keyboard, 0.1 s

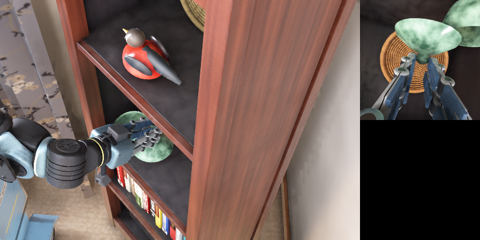R -49 944 635, 62 47 63, -72 0 70, 21. Camera 1097, 2 82 58, 100 -2 0

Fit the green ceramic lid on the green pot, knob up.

> a11 w14 x21
